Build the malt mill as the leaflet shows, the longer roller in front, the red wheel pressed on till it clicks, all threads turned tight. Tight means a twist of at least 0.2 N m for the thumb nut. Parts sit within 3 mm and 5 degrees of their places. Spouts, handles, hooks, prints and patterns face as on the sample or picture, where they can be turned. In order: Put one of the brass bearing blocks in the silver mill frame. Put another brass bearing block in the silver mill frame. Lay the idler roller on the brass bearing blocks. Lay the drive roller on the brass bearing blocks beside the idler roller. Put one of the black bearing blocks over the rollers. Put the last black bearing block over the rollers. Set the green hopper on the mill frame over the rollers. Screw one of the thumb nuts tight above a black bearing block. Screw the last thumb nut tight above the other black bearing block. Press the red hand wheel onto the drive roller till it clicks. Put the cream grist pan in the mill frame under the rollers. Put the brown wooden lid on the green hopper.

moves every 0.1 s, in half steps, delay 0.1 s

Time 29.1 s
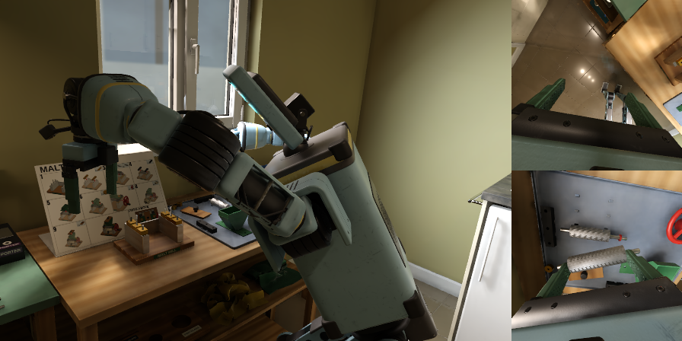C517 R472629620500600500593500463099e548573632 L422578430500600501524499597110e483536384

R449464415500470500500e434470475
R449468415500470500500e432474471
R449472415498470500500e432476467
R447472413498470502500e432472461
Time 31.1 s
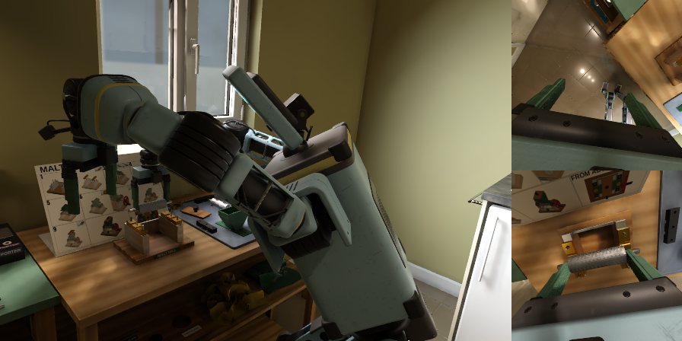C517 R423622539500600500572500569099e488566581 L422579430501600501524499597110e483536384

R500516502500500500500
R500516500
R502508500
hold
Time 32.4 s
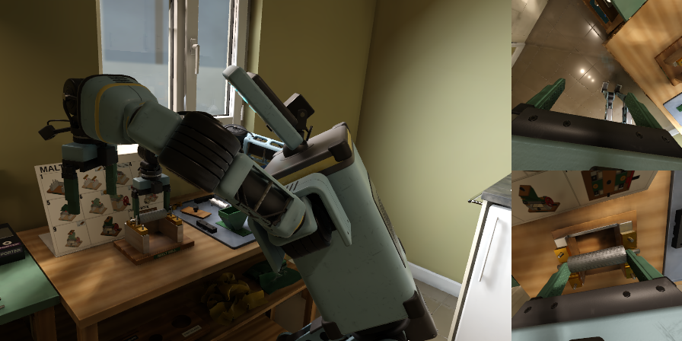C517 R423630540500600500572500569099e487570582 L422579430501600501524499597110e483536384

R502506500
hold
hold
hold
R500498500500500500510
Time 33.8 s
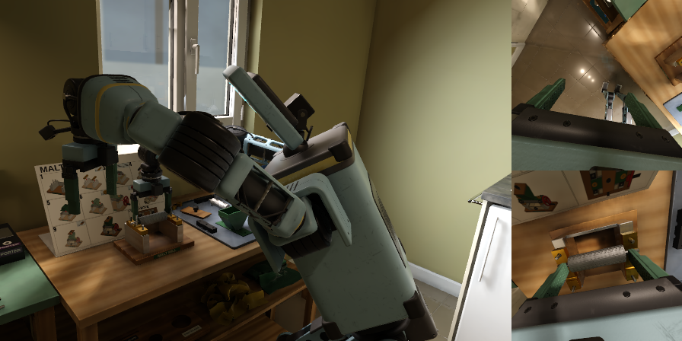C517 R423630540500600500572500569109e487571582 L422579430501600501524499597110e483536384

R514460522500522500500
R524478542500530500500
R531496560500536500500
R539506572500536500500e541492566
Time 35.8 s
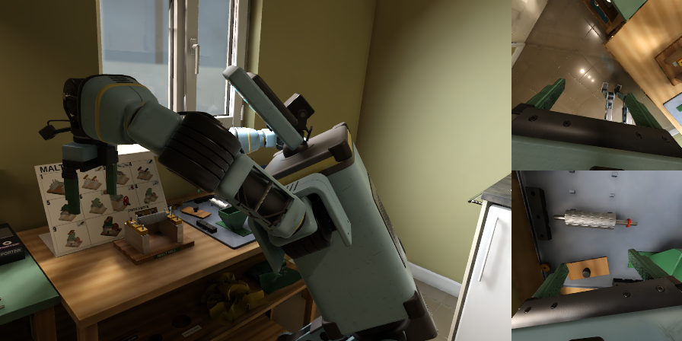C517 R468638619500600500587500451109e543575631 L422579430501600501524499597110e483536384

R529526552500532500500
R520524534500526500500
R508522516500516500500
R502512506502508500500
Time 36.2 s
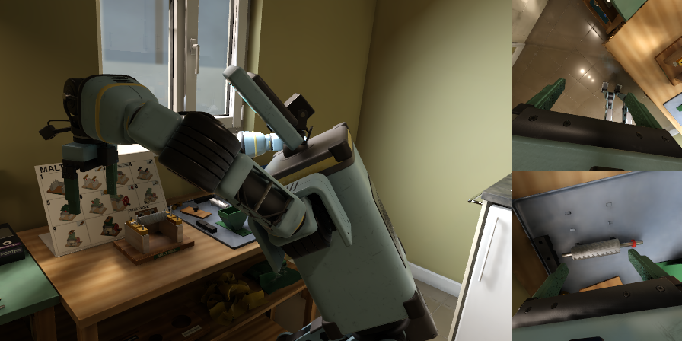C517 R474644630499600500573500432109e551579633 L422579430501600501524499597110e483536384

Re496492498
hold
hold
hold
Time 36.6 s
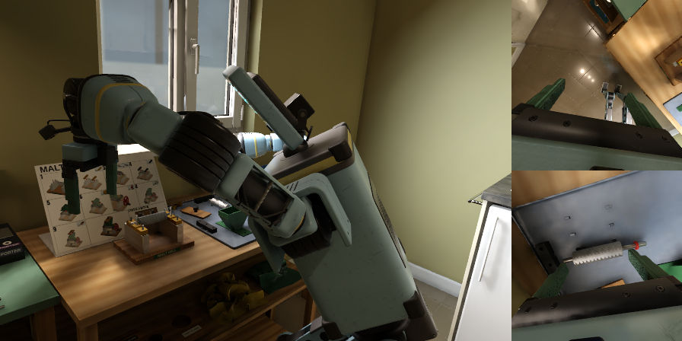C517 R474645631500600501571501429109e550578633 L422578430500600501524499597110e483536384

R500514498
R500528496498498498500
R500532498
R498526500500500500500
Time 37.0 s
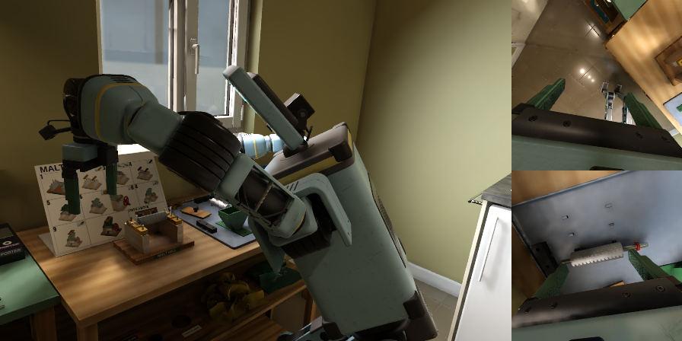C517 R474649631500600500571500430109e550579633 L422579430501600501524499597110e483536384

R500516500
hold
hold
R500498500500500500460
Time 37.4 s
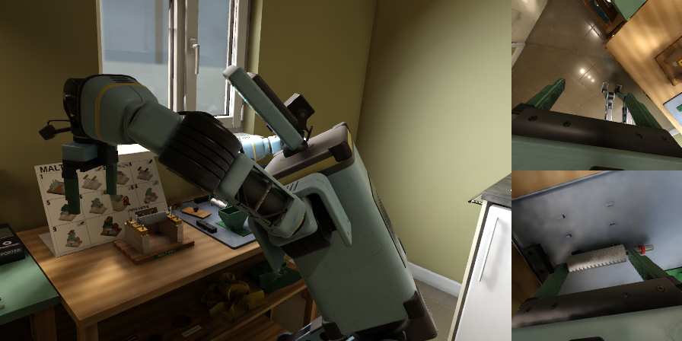C517 R474652631500600500571500430109e549580633 L422579430501600501524499597110e483536384

R500500500500500500460
R500500500500500500460
R500500500500500500490
R500500500500500500490
R500500500500500500490
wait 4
R498478498500496500500
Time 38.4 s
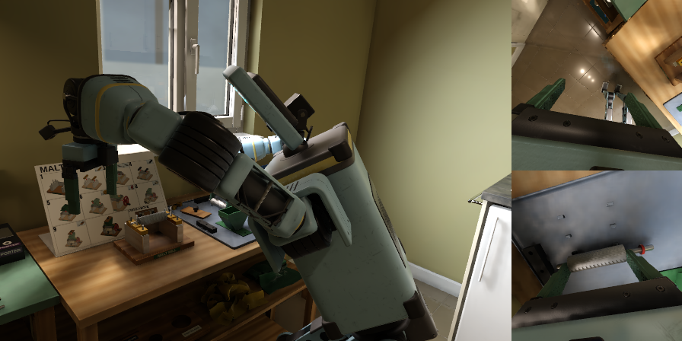C517 R474652631500600500571500430099e549580633 L422579430501600501524499597110e483536384

R496454492500490500500
R486434472500480502500
R478426452500470500500
R469430436500464500500
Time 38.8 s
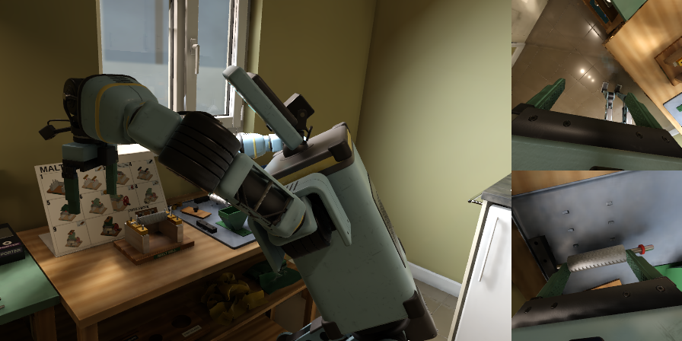C517 R473645628500600500577500436099e549578633 L422579430501600501524499597110e483536384

R463440426500464500500e456466486
R461448418500464500500
R461450414500464500500
R459456412500464500500
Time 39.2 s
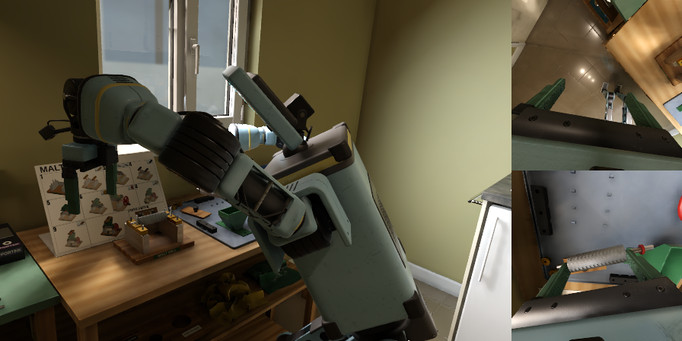C517 R466631612500600500591500459099e540572630 L422579430501600501524499597110e483536384

R459460412500464500500
R459464410498466500500e438470465
R457464408498466502500e440468461
R457466408500466502500
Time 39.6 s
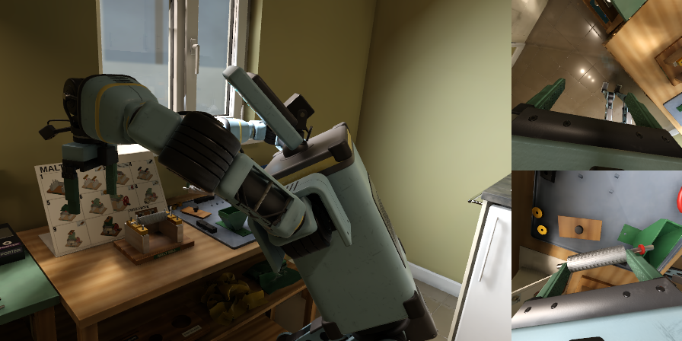C517 R457623593501600500599499486099e527566623 L422578430501600501524499597110e483536384

R457470408500466500500
R457474408500464500500
R457476408500464500500
R459478408500464502500
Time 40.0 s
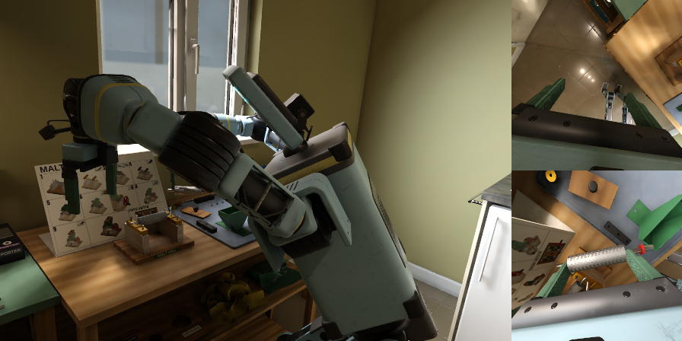C517 R447617572500600500599500513099e512562612 L422579430501600501524499597110e483536384

R459480410500464502500e447488437
R461486414500466500500e447490431
R461492414500464500500e451498431
R463498420500464500500e455502432
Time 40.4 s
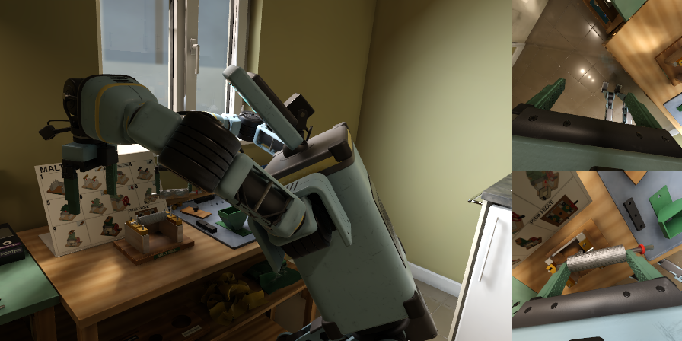C517 R438614552500600500592500540099e499560598 L422579430501600501524499597110e483536384

R467506428500466502500
R475516444500468502500
R484526462500470500500
R492528480500482500500
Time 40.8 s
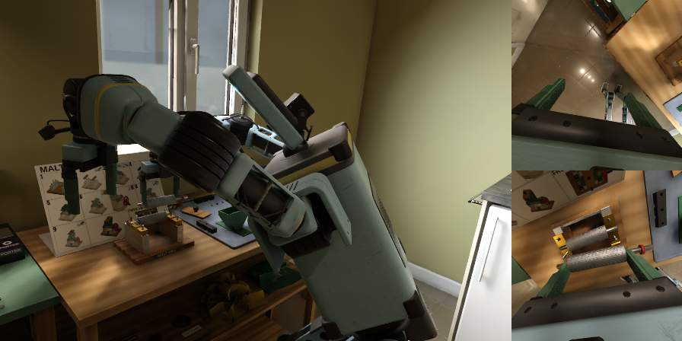C517 R430616536500600500578500563099e490562585 L422579430501600501524499597110e483536384

R498530494500492500500
R500524500
R500520500
R500516500
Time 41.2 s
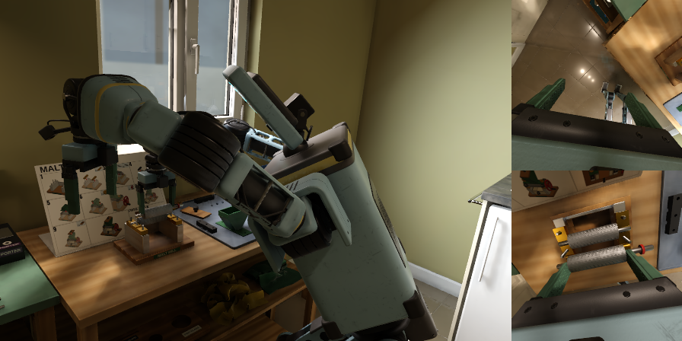C517 R429623534500600500572500570099e488566583 L422579430501600501524499597110e483536384

R502516500
R502508500
hold
hold
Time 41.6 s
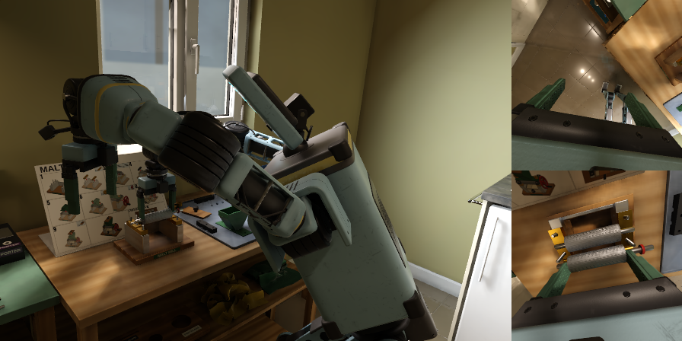C517 R429627534500600500572500570099e488568583 L422579430501600501524499597110e483536384

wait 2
R500502500
R500510500
R502512500
R502510498
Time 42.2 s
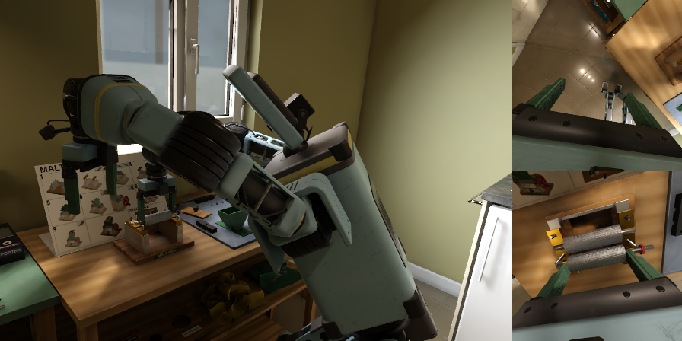C517 R429629534500600500572500570099e488568583 L422579430501600501524499597110e483536384

R500510498
R500510500
R500506500
hold
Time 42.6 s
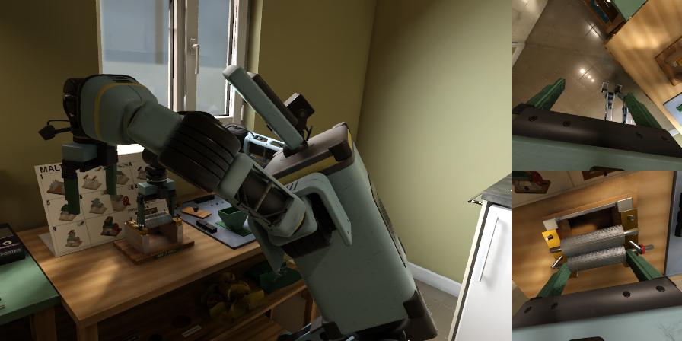C517 R429632534500600500572500570100e488570583 L422579430501600501524499597110e483536384

hold
R500500500500500500510
hold
hold
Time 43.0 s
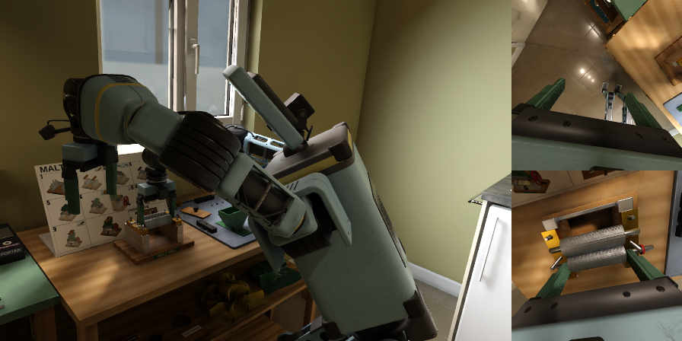C517 R429632534500600500572499570109e487570583 L422579430501600501524499597110e483536384

R502500500
hold
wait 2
R500476500
R500452502500496500500
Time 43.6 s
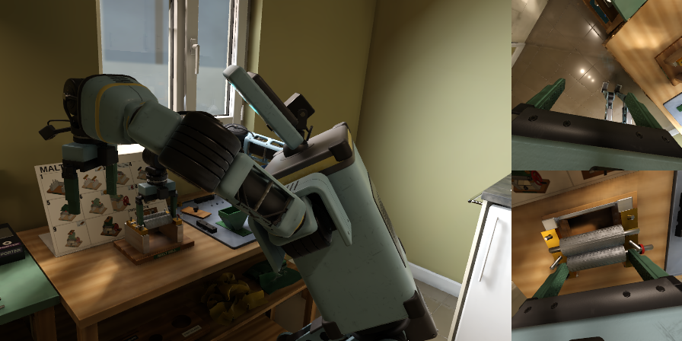C517 R430632534501600500572499570110e488570583 L422579430501600501524499597110e483536384

R506444508500484502500
R514450514500472500500
R520464522500466500500
R524478530500464500500
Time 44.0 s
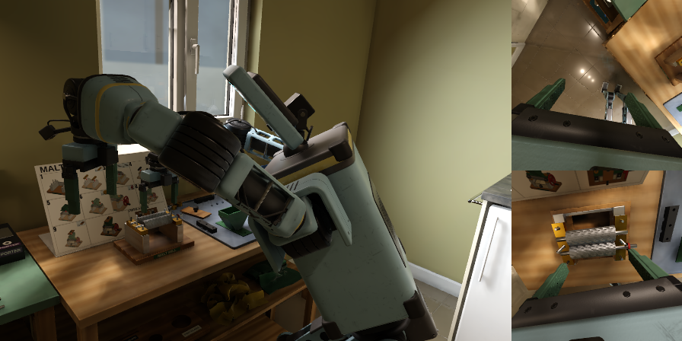C517 R431620536500600500561500580110e490565585 L422579430501600501524499597110e483536384

R528488534500464500500
R530494536500464500500
R532498538500464498500
R532502540500464498500
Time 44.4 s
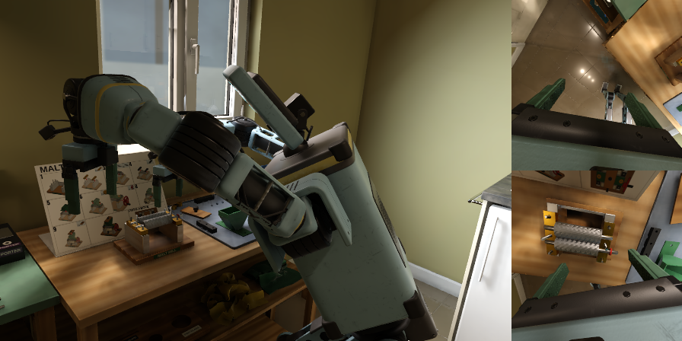C517 R438618543499600500536500593110e495564593 L422579430501600501524499597110e483536384

R534508540500464500500e532500542
R536510540500464500500
R536512540500464500500
R534516540500464500500
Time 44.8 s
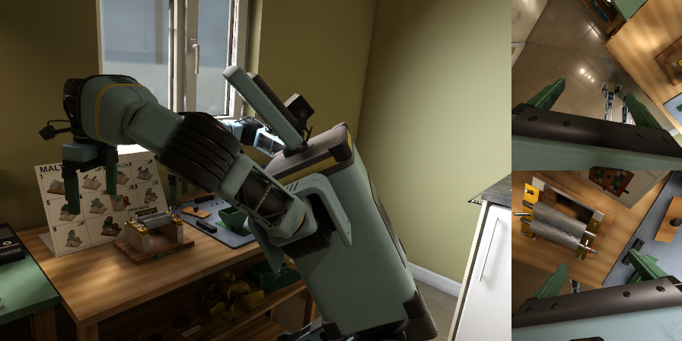C517 R445620552499600500509500600110e501565603 L422579430501600501524499597110e483536384

R534520540500464498500
R534522542500464498500
R536526540500464500500
R536530540500464500500
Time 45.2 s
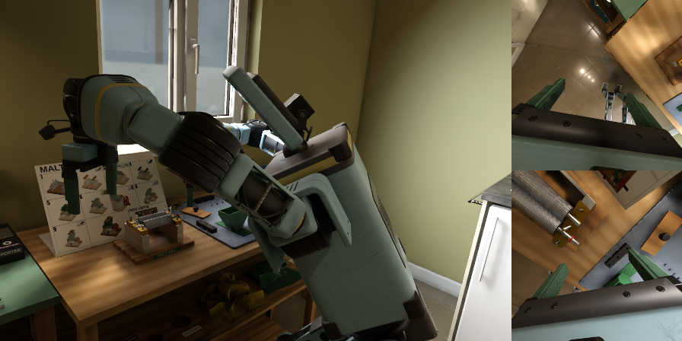C517 R453624562500600500481500598110e509568612 L422579430501600501524499597110e483536384

R534532538500464500500
R530536538500464500500
R530542536500464498500
R530548534500464498500
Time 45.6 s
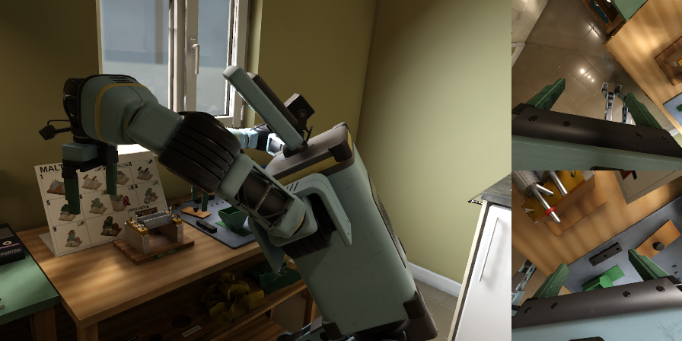C517 R460632570500600500454500589110e517573620 L422579430501600501524499597110e483536384

R526556528500464500500e530520520
R520560522500466500500
R512554514500476500500
R506546506500486500500
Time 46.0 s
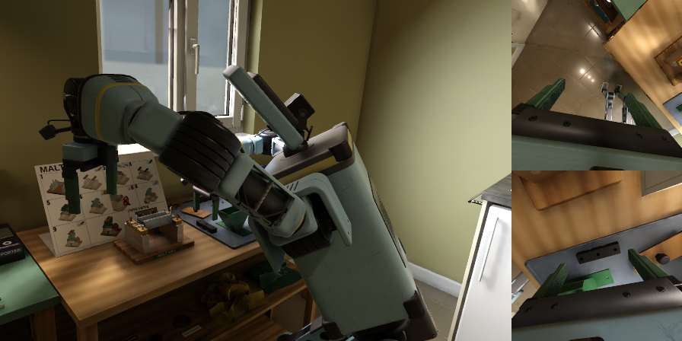C517 R465644576500600500433500574110e524578624 L422578430500600501524499597110e483536384

R502526502
R500508502500498500500
hold
hold
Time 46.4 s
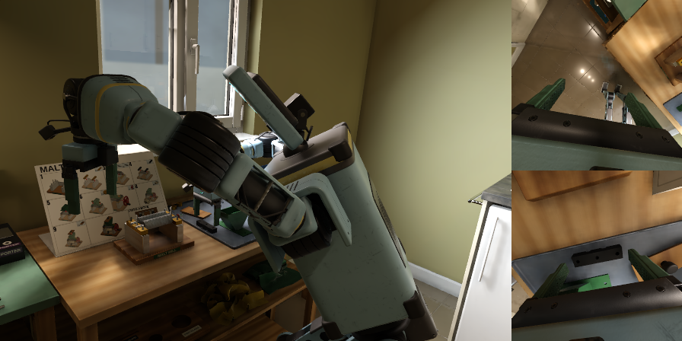C517 R465649577500600500429500571110e524581624 L422579430501600501524499597110e483536384

hold
R502516502
R502532504
R502536504
R502532500
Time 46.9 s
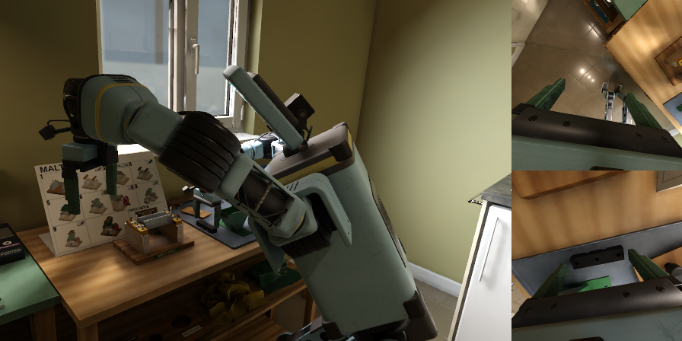C517 R466652577500600500429500571110e524583625 L422579430501600501524499597110e483536384

R500518498
R500506500
hold
R500500500500500500493
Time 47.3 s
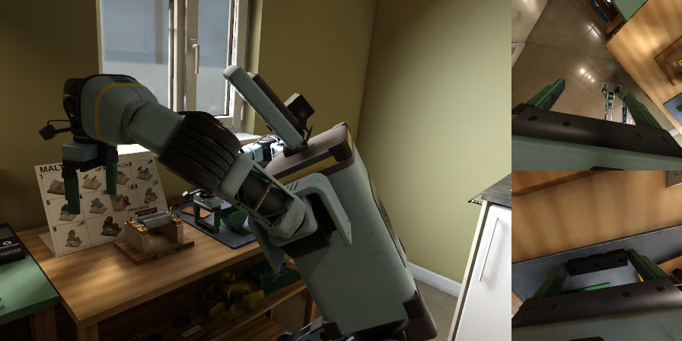C517 R466657577500600500429500571110e524585624 L422579430501600501524499597110e483536384

hold
R500498500500500500493
R500498500500500500493
R500500500500500500493
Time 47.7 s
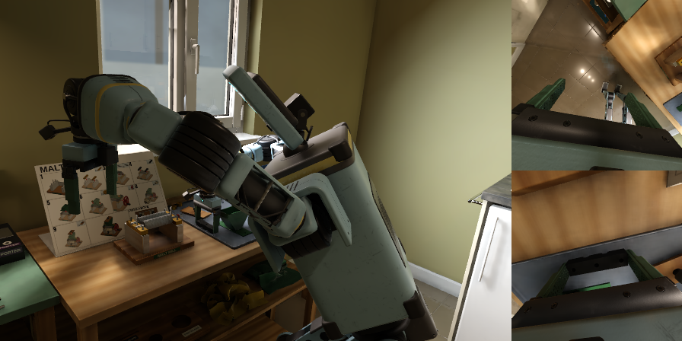C517 R466657577500600500429500571100e524585624 L422579430501600501524499597110e483536384

hold
R500500500500500500493
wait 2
R500476500
R496450496e504474502
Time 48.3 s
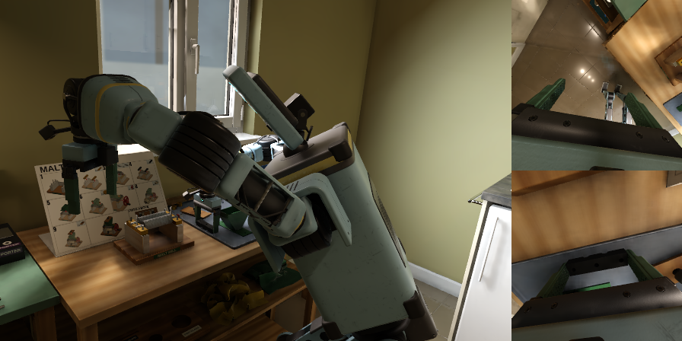C517 R466656577500600500429500571100e524585624 L422579430501600501524499597110e483536384

R486430486e494464496
R474418474500500500500e476462484 Le500498502
R462416462500502500500
R454422454
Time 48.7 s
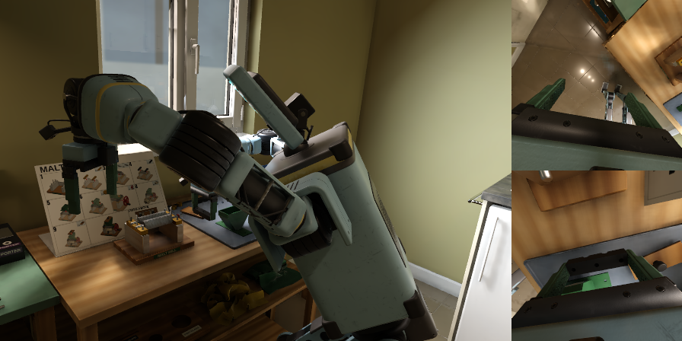C517 R462640573500600500430500571100e522578623 L422579430501600501524499597110e483535384

R447428445
R443436441
R441444437
R439452435e441468433
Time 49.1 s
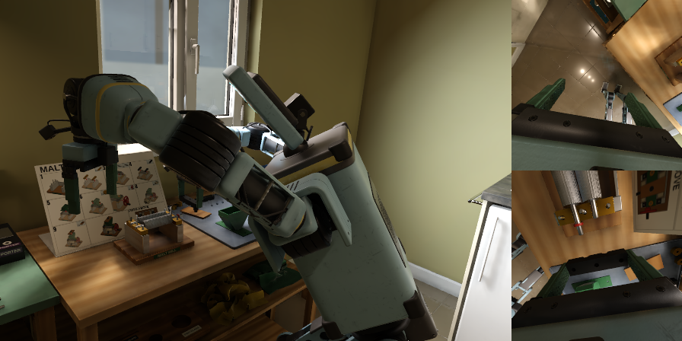C517 R450625561500600500430500571100e510571613 L422579430501600501524499597110e483536384

R441468437
R447486445500502500500
R468508468
R490522490500500502500
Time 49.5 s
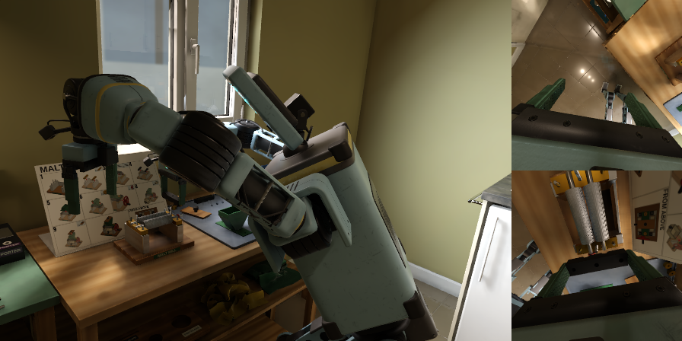C517 R438619548501600500430501572100e497567599 L422579429501600501524499597110e483536384

R498518502
hold
hold
hold
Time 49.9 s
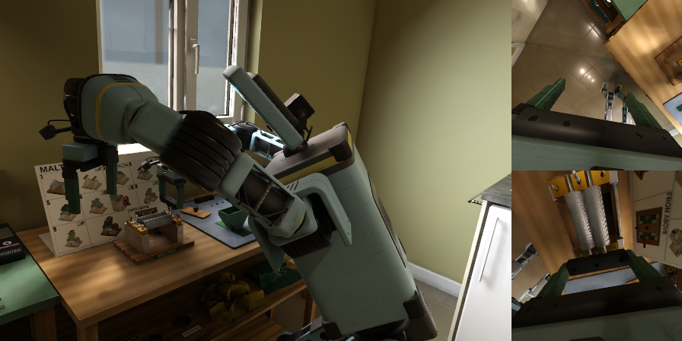C517 R438622548500600500430500572100e496569598 L422579430500600501524499597110e483536384

hold
hold
R502508500
R502516500
R502522502
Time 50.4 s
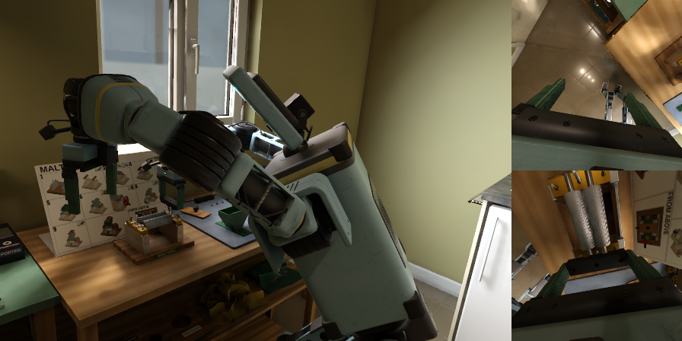C517 R438624548500600500430500572100e496569598 L422579430501600501524499597110e483536384

R500524502
R500526500
R500528498
R500526500
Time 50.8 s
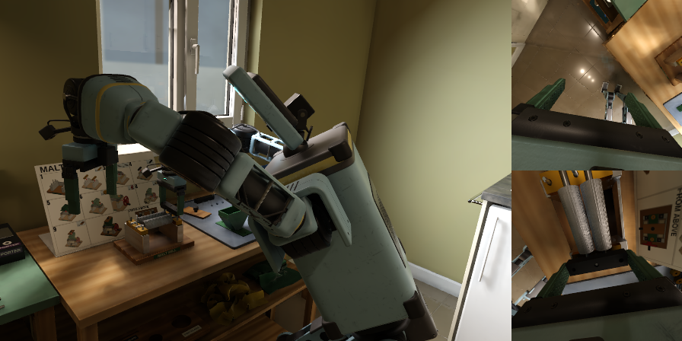C517 R438629548500600500430500572100e496571598 L422579430501600501524499597110e483536384

R500524500
R500514500
R500504500
hold
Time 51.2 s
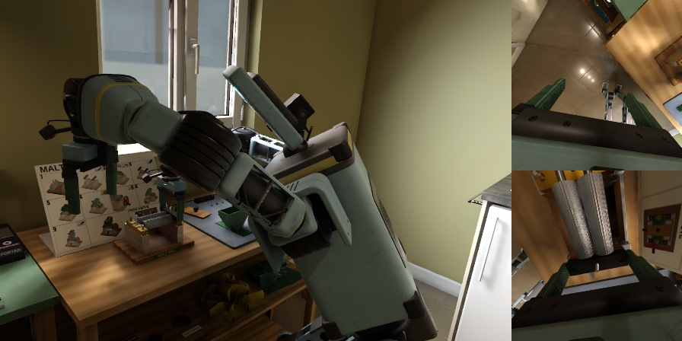C517 R438633548500600500430500572100e496574599 L422579430501600501524499597110e483536384

hold
R500502500500498500510
hold
R500502500500500500500
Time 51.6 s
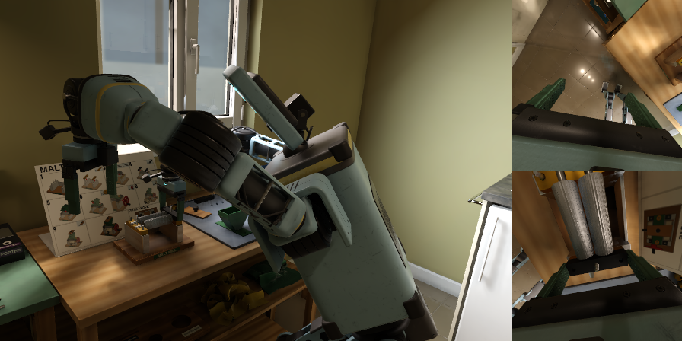C517 R438633548500600500430500571100e496574599 L422579430501600501524499597110e483536384

hold
hold
hold
hold
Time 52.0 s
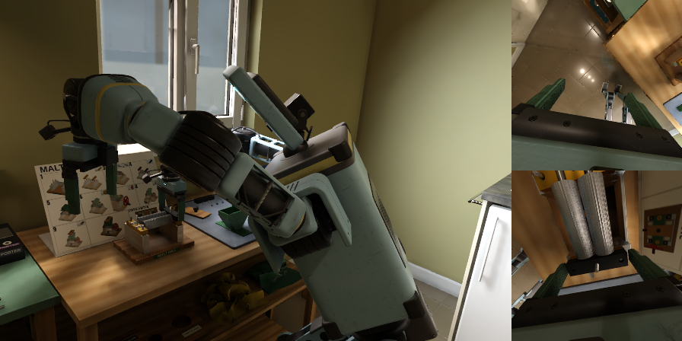C517 R438633548500600500430500571110e496574599 L422579430501600501524499597110e483536384

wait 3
R500474500
R500452504500496500500
R504456518500484500500
R506476538500472500500
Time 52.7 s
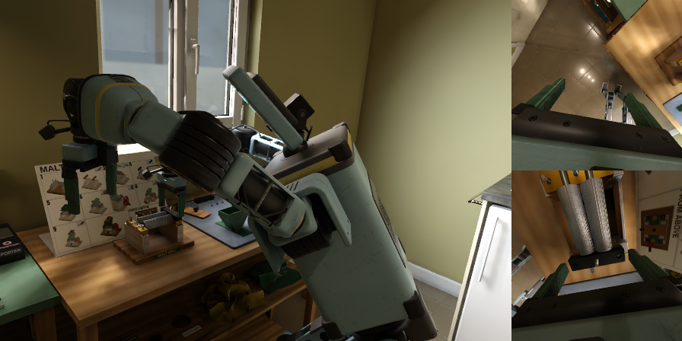C517 R438628548500600500429500570110e496572599 L422579430501600501524499597110e483536384

R509490558500466500500
R511496572500464500500
R513500582500462500500e538502542
R513504586500462500500e542502542
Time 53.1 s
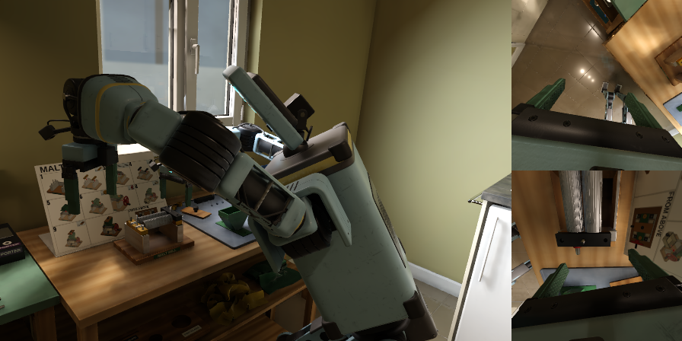C517 R440625560500600500414500551110e502572606 L422579430501600501524499597110e483536384

R515506590500464500500
R515508594500464500500
R515510596500462500500
R517512596502464500500
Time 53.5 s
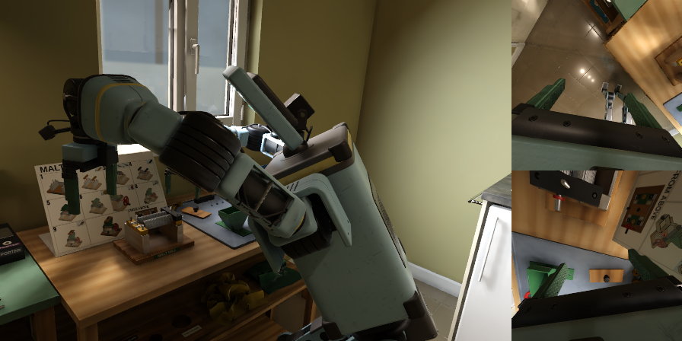C517 R443626580500600500403500525110e511573615 L422579430501600501524499597110e483536384

R515512598502464500500
R515514598500462500500
R517518598500462500500e536508524
R517518598502464500500e532506518
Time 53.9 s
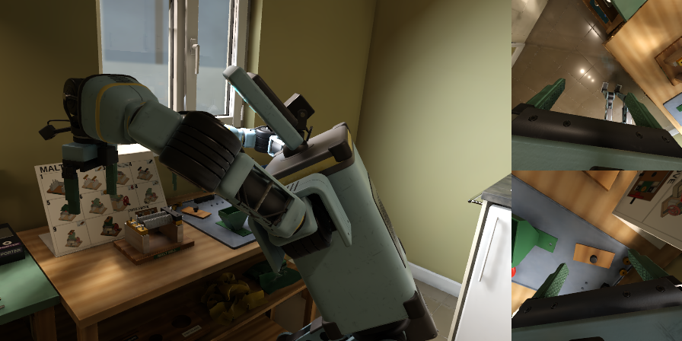C517 R446628601500600500400500497110e520577622 L422579430501600501524499597110e483536384

R515518596502464500500e526508514
R515522596500462500500
R515524594500462500500
R515526590500464500500
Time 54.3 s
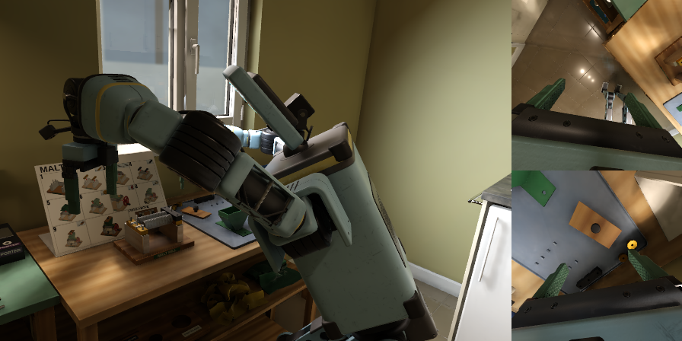C517 R450633623500600500405500469110e527579626 L422578430500600501524499597110e483536384

R513528586502464500500
R513534582502462500500
R511540570502464500500
R509542556500466500500
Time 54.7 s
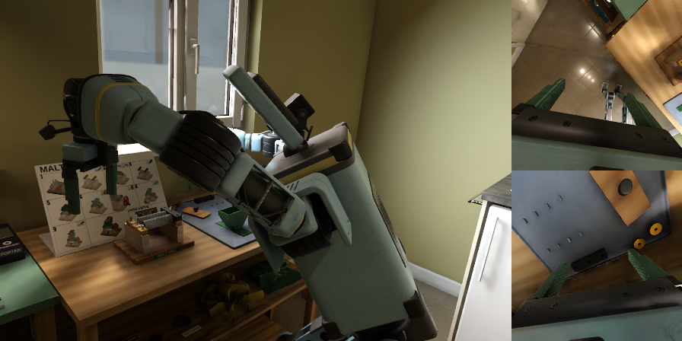C517 R453639642500600500417500444110e528582626 L422579430501600501524499597110e483536384

R506540536500474500500
R502534516502484500500
R500520504502492500500
R500506500
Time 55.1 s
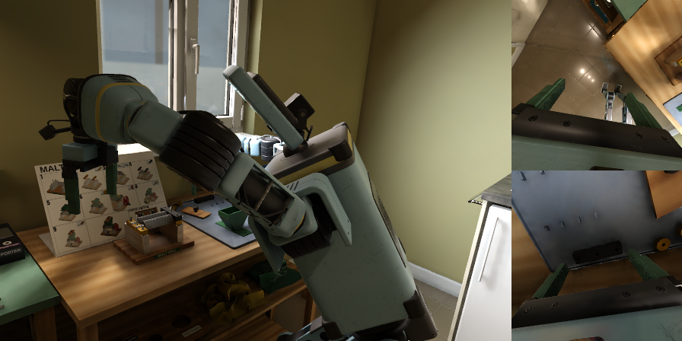C517 R454648651500600500430500429110e527586626 L422579430501600501524499597110e483536384

hold
hold
hold
R500516496500500502500
R500532494
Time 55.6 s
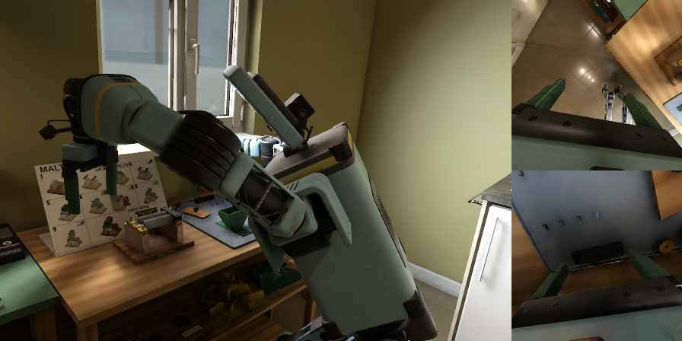C517 R454649651500600500431500428110e527587626 L422579430501600501524499597110e483536384

R502536496
R500530498
R500518500
R500506500
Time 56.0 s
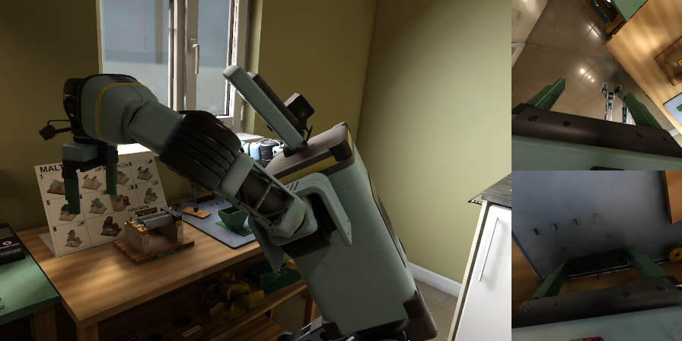C517 R454657650500600500431500428110e527590626 L422579430501600501524499597110e483536384

hold
R500500500500500500493
hold
R500500500500500500493
hold
